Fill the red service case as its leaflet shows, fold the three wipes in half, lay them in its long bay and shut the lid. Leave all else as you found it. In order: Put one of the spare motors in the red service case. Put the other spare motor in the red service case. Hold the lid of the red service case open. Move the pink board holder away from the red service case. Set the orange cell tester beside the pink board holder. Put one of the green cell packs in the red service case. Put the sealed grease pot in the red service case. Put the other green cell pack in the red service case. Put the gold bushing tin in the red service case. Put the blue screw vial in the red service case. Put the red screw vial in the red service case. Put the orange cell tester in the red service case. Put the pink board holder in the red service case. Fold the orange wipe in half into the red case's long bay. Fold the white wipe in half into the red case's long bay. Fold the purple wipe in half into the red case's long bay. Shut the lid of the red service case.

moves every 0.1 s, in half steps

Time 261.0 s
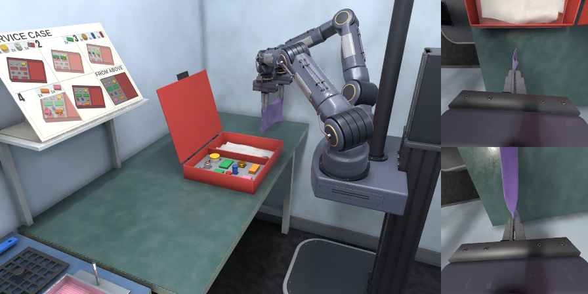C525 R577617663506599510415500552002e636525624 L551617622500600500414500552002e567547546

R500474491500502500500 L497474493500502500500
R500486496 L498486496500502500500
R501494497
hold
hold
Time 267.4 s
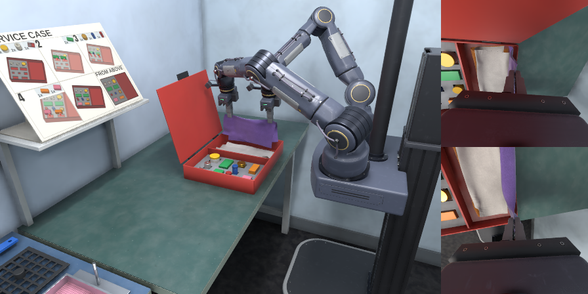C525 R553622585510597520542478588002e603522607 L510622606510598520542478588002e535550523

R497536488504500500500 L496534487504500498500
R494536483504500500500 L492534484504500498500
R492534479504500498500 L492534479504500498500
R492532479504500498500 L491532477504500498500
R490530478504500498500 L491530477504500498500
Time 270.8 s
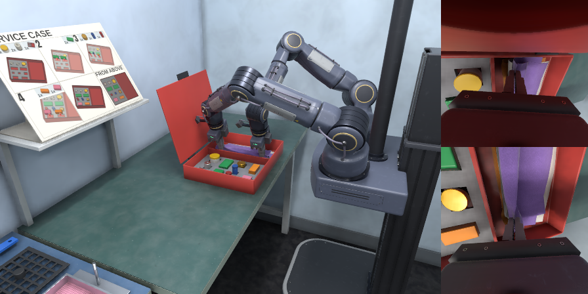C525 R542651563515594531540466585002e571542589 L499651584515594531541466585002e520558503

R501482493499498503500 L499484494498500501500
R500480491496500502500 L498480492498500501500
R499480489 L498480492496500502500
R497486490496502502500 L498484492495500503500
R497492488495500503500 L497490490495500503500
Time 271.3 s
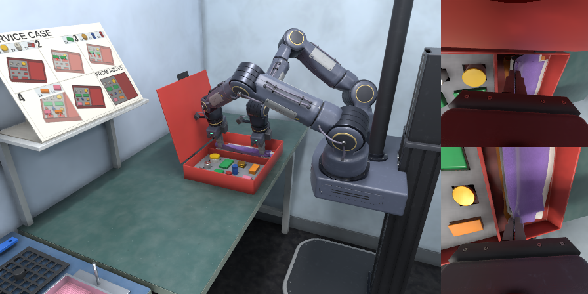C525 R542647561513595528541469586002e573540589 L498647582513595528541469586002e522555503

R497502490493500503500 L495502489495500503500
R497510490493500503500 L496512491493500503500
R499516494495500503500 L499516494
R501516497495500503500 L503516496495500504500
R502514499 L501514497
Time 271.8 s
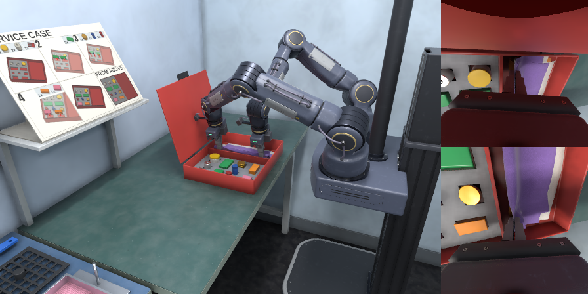C525 R541649559511597523541475587002e573541590 L497649580511597523542474587002e522555505

R502510499 L502508499
hold
L502500499
hold
hold
R500500500498500501514 L502498499498500501514
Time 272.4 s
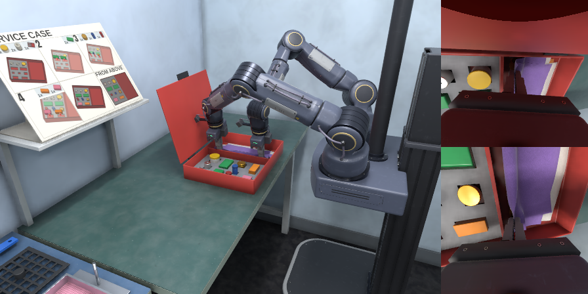C525 R541651559510597522541476588002e572541590 L497651580510597522542475587002e522556505

hold
R503498501
hold
hold
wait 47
R501492497 L501490497
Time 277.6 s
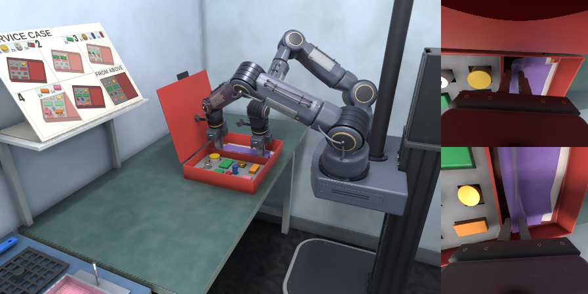C525 R541651559510597521542476588016e572541591 L497651580510597522542476588016e522555506

R499482494 L500480496
R498474492498500501500 L500472496498500501500
R501468493496500502500 L500468496496500500500
R503464496496500502500 L502462495496500500500
R503460496496500502500e519484516 L502458495496500502500
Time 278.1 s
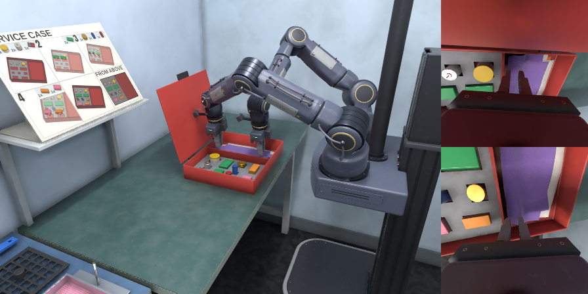C525 R541644557509598520542478588016e575537592 L496644578510598520542478588016e524551505

R504458494496500502500e519484516 L504458494496500502500
R504458494496500502500 L504458494496500502500
R503460496 L503460496496500502500
R503466496498500501500 L503464496
R503472496 L503472496498500501500
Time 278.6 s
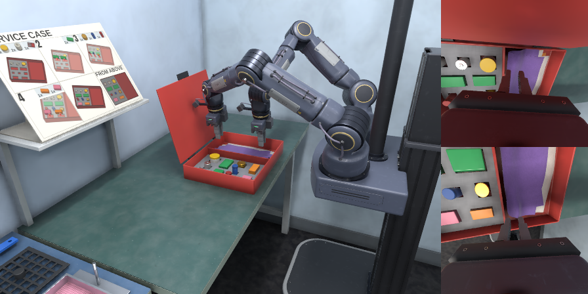C525 R541634556508598517542481589016e581533594 L497633577508598517542481589016e527546504

R503480496498500501500 L503480496
R501488497
hold
L502498499
hold
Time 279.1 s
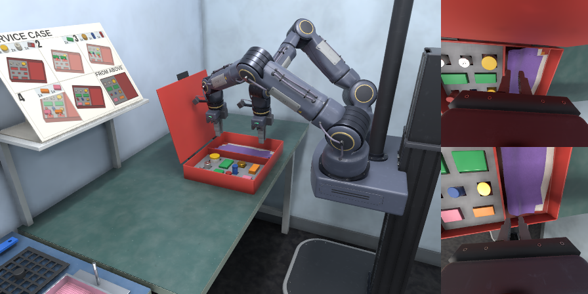C525 R541631556507598516542482589016e582531594 L497631577508598516542482589016e528544504

R504498503500500500505 L502496499499500503507
R511492515496500502500 L497484499499500507500
R523484529495500503514 L492468497498500514519
R535476545491502504500 L488450497499498521500
R542472555489502505520 L485440496499498525512e528462493
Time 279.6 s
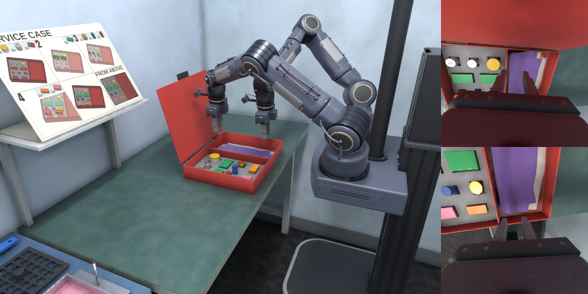C525 R546628563505599511543487589037e589528600 L495623577497599515543487589042e531539503

R543468562489500505500 L483434497498498528500e530462492
R542468560489500505509 L480434496498498528512
R542472560489500505500 L477434498498498528500
R545476561489500505506e586480536 L475432499498498528508
R543478562493500503500e582484527 L475434503503498525500
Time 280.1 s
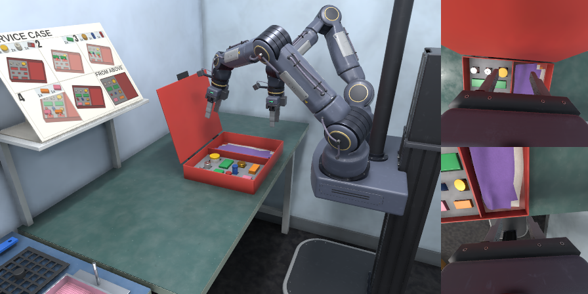C525 R557621579500600501543499590054e612520611 L488606576472595513543500590068e539529502

R544480563495500503505 L474432506508500525507
R544484565 L471432505509500524500
R545488567500500500505 L470428508511500523508
R545490567 L467428509511500523500
R544492565501500497505 L467430509510500522507
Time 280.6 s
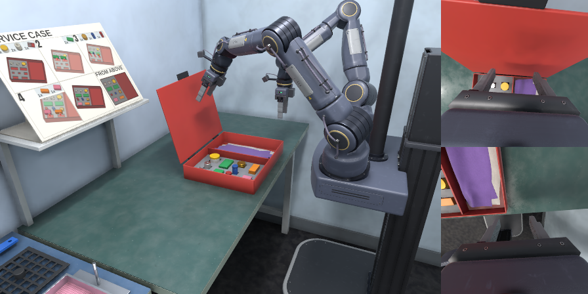C525 R568617597499600500543501590069e631516612 L480588579453586522543501590089e545523499

R546494569 L467426509511500523500
R546494569500500500506 L467426509511500523508
R545492567 L469428508510500522500
R545492567502500499504 L469428508510500522506
R541494562502500499500 L470432508510500522500
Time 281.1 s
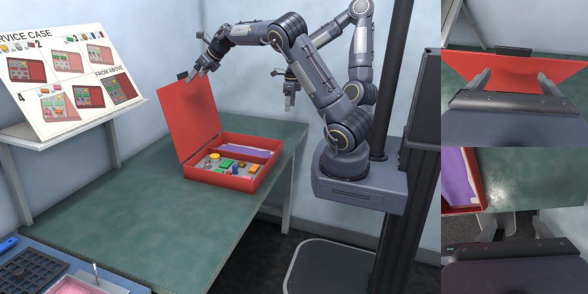C525 R580616615500600500543500590079e643513606 L471570581437572529543501590104e549520498

R537494553 L474440506509502520500
R529494542 L480454505507500514500
R519496526 L487468502504500509500
R511498513 L494482501503500505500
L498492496502500504503
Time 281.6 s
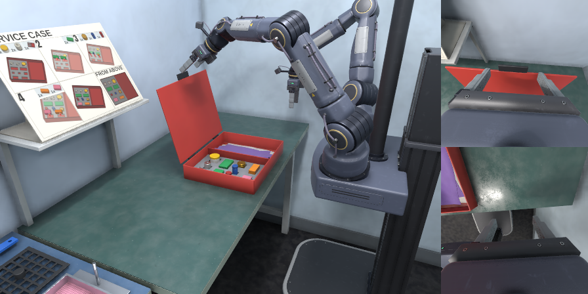C525 R585615623500600500543500590079e647511603 L467561583431564533543501590104e550519498

hold
R501498497
L502500499
hold
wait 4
R501498497 L500498496
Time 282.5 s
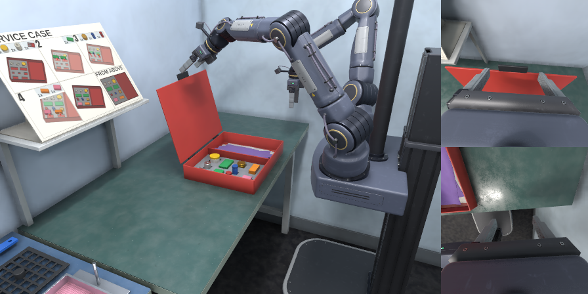C525 R585615623500600500543500590079e647511603 L467561583430564533543501590107e551519498

hold
hold
hold
L493506499500500496497
L486512502497500490496
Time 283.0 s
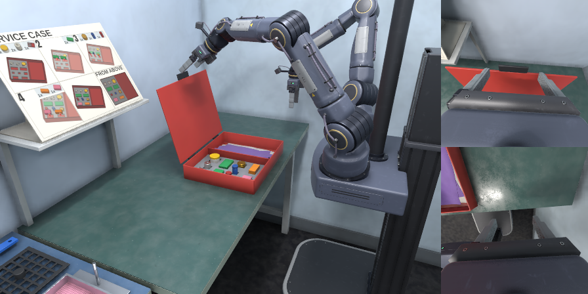C525 R585615623500600500543500590079e647511603 L467561583431565533543501590107e550520498

L478520504496500487500
L475522508495500485500
L476522505497500490497
L483516506498500496495
L490510503
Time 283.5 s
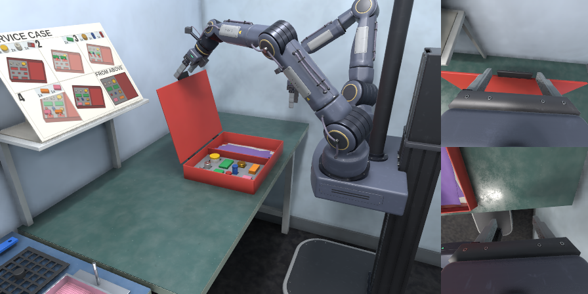C525 R585615623500600500543500590079e647511603 L461567585438572530543499590098e543527503

L492508502
L493508499
L496506500
hold
hold
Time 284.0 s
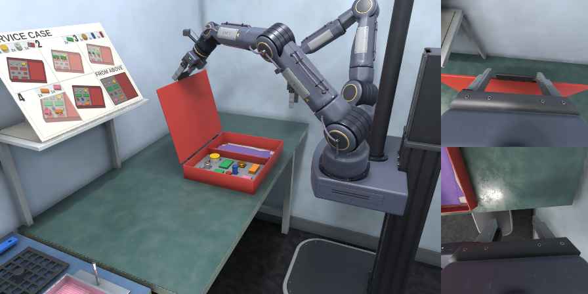C525 R585615623500600500543500590079e647511603 L459569585438572530543500590098e542528505

L501498497
hold
L502498499500500500497
L500498500500500500496
L501498502
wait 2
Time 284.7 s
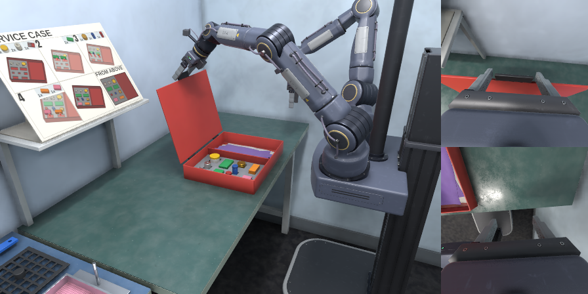C525 R585615623500600500543500590079e647511603 L459569586438572530543500590094e542529505

L501498497501500502497
hold
L501498497500500500497
hold
L501498497500500500497
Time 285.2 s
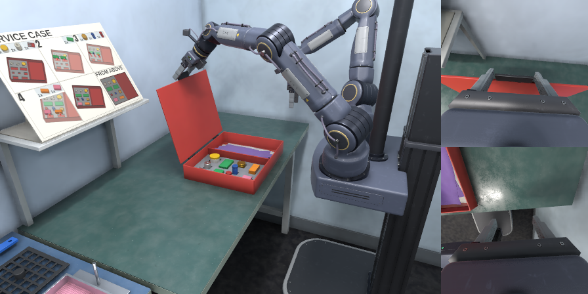C525 R585615623500600500543500590079e647511603 L459569586437572530543500590085e542528505

hold
L501498497500500500497
hold
L503500496500500500497
hold
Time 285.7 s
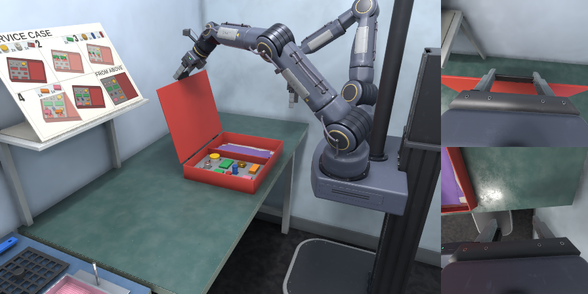C525 R585615623500600500543500590079e647511603 L459569586437572530543500590080e542528505

L503500496500500500497
L505498496
L512498492
L521496488499500498508
L533494482497500495500
L542492477e512480474
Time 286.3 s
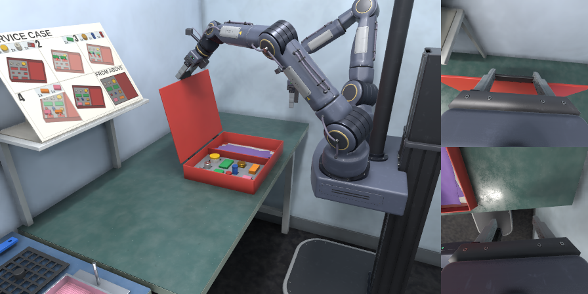C525 R585615623500600500543500590079e647511603 L462568584438572530543500590080e544526503

L553492472497500493500
L560494469497500493500
L566496466496500491500
L570500466496498491500
L572502465496500491500
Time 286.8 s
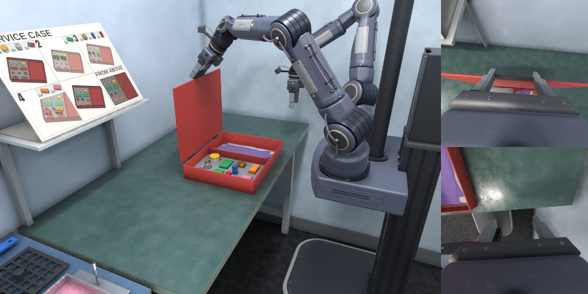C525 R585615623500600500543500590079e647512603 L478566577442577528543500590080e551518493

L572506465496500491500
L570510466497500493500
L569514467497500493500
L567516468496500491500
L567520468496500491500
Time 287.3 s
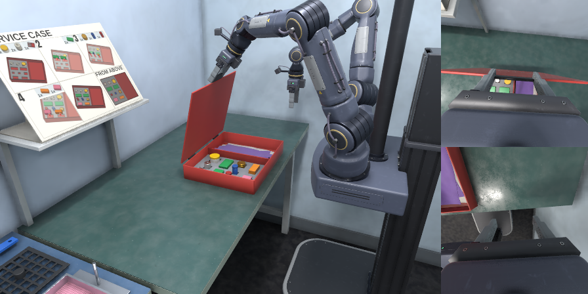C525 R585615623500600500543500590079e647512603 L496569568447581525543500590080e560512483

L565522469497500493500
L567526468497500493500
L563530470496500491500
L560530472496500491500
L552528475497500493500
